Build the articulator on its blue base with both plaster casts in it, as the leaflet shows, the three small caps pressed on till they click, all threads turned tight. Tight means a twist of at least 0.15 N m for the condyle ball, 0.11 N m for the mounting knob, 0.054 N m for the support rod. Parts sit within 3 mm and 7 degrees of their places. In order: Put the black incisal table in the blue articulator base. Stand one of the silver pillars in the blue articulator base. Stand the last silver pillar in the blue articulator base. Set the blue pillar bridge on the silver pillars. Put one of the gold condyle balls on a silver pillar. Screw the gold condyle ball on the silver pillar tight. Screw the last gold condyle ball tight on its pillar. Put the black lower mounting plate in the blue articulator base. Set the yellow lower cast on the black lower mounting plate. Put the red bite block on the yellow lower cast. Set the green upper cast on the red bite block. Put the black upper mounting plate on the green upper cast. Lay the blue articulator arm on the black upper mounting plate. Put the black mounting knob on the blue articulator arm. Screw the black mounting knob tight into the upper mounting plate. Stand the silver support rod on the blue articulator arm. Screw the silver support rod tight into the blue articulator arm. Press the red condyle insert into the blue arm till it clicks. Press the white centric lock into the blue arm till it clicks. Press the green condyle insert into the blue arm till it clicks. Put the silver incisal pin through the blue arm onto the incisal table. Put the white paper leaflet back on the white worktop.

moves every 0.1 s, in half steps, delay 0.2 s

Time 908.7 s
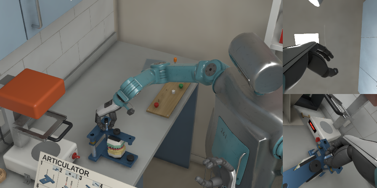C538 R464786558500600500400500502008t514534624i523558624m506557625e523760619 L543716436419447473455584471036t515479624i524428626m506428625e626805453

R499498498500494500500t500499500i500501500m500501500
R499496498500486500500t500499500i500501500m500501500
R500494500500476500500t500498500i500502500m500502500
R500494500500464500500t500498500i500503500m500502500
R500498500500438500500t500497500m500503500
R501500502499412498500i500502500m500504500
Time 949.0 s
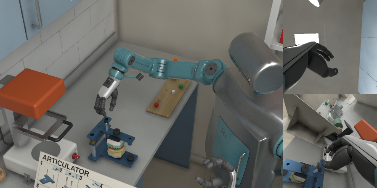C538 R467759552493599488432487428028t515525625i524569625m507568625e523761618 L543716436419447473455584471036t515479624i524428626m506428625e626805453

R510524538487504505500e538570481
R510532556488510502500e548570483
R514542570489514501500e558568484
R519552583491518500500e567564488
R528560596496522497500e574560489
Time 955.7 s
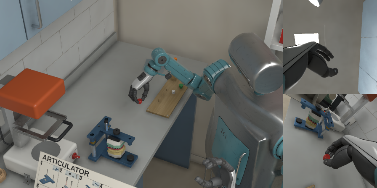C538 R496789606500600501411501455014t514533624i524562625m506562625e571784627 L543716436419447473455584471036t515479624i524428626m506428625e626805453

R436456426498478501500
R434456427498476501500
R435456428498476501500
R436456426498476501500
R436456426498476501500e413442484
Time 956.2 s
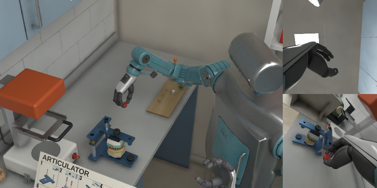C538 R479777586501600501423501436014t514533624i524562625m506562625e546770632 L543716436419447473455584471036t515479624i524428626m506428625e626805453

R435456428497478504500e414458465
R434456427497478504500e413472445
R434456427496476502500e412480427
R433456425498476501500e416480414
R436468426499476503500
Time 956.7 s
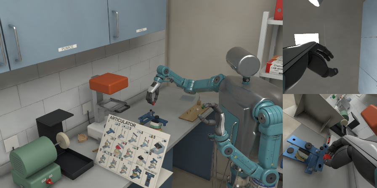C522 R513687675501600500425501434014t514533624i524562625m506562625e582679717 L569637533416447488450584480036t515479624i524428626m506428625e653727534

R429492439500476503500
R446528454500478503500
R471564477498480501500
R491576495498484501500
R500564500500488503500
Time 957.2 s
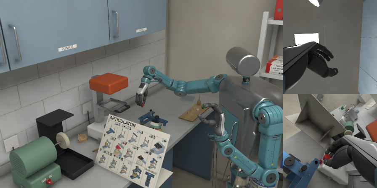C522 R498690662501600500440501420014t514533624i524562625m506562625e567678702 L569637533416447488450584480036t515479624i524428626m506428625e653727534

R502540499
R500518500
hold
hold
hold
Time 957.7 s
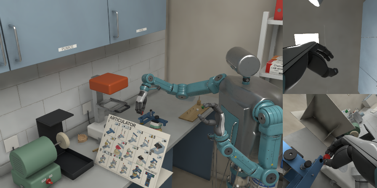C522 R497700662500600500445500417014t514533624i524562625m506562625e569682702 L569637533416447488450584480036t515479624i524428626m506428625e653727534

R500510500497500500500
R501520502494500499500
R500524503
R500522503497500500500
R500514500498500501500
hold
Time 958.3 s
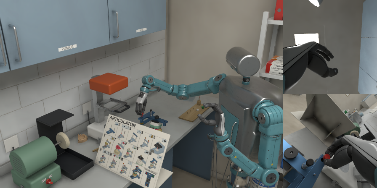C522 R497703663500600498445498417014t514533624i524562625m506562625e571684703 L569637533416447488450584480036t515479624i524428626m506428625e653727534

hold
R500504500
R498506501t502517494
R500508500
R500508500
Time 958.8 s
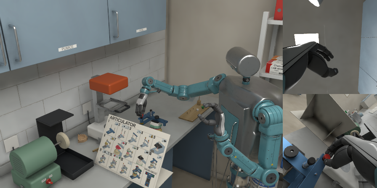C522 R497705663500600497445497417014t514533624i524562625m506562625e572685703 L569637533416447488450584480036t515479624i524428626m506428625e653727534

R500508500
R500508500
R500506500
hold
hold
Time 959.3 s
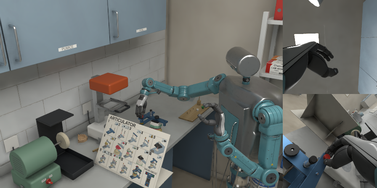C522 R497707663500600497445497417014t514533624i524562625m506562625e572686703 L569637533416447488450584480036t515479624i524428626m506428625e653727534

Rt502521493i498488496m499489496
Rt503527489i498485494m499486494
hold
R500502500t503528488i497485494m500485493
R500504500
R500506500
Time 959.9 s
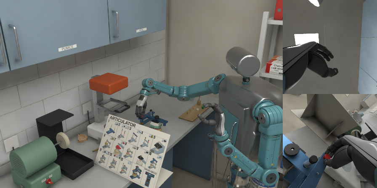C522 R497707663500600497445497417013t514533624i524561625m506561625e572686703 L569637533416447488450584480036t515479624i524428626m506428625e653727534

R500510500
R501514502
R501520502
R500522500
R500526500
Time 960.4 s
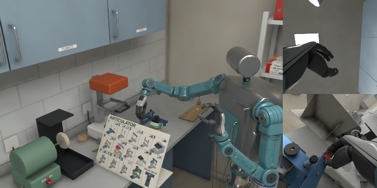C522 R497708663499600496445496417013t514533624i524561625m506561625e572686703 L569637533416447488450584480036t515479624i524428626m506428625e653727534

R501528502
R501530502t505530487i498486495
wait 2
R500522500
R500516500
R502510499
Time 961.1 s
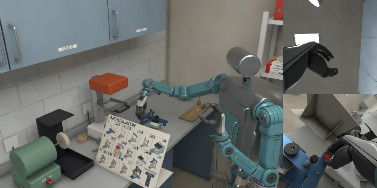C522 R497708663498600497444496417013t514534624i524562625m506562625e572686703 L569637533416447488450584480036t515479624i524428626m506428625e653727534

R502504499
R502500499
R502496499
R500494500
R500494500
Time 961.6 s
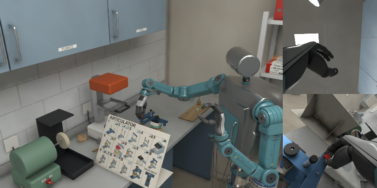C522 R497708663499600497445497417013t515533624i524562625m506562625e572686703 L569637533416447488450584480036t515479624i524428626m506428625e653727534

hold
R500496500
hold
hold
R500502500
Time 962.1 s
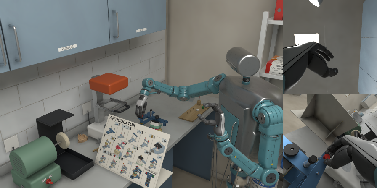C522 R497707663499600497445497417013t515533624i524562625m506562625e572685703 L569637533416447488450584480036t515479624i524428626m506428625e653727534

R500504500
R500506500
hold
hold
R500502500t503523491i498489496m499489495
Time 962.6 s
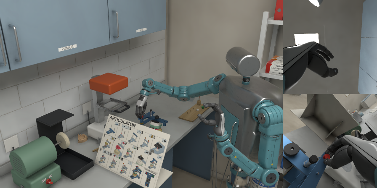C522 R497708663499600497445497417013t515533624i525562625m506562625e572686703 L569637533416447488450584480036t515479624i524428626m506428625e653727534

Rt501508498i499496499m500496499
Rt500499500i500501500m500501500
Rt500499500i500501500m500501500
Rt500499500i500502500m500502500
Rt500498500i500502500m500502500
Rt500494500i500506500m500506500
Rt501490500i500508500m500508500
Rt501489500i499505500m500506500
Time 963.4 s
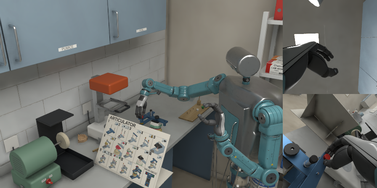C522 R497708663500600497445497417021t514530624i525566625m506566625e572686703 L569637533416447488450584480036t515479624i524428626m506428625e653727534

Rt501491500
R501498502t500494500
R500480500
R503460503500502500500t500500501
R512446524500512500500t500503501
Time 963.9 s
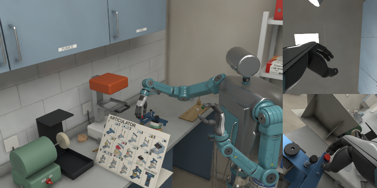C522 R497706663500600497445497417038t515518624i524571625m506572625e572685703 L569637533416447488450584480036t515479624i524428626m506428625e653727534

R524448551500524500500t500504500
R534468576500532500500
R542488589502534499500t500502500
R543498594502532499500
R545500595500532500500
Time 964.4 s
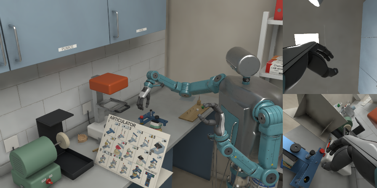C522 R504696678499600498428498431035t515522624i524571625m506572625e581682715 L569637533416447488450584480036t515479624i524428626m506428625e653727534

R543500597500532500500
R545500595502532499500
R545500595502534499500e564500528
R545500595502534499500e554518512
R545502595500532497500
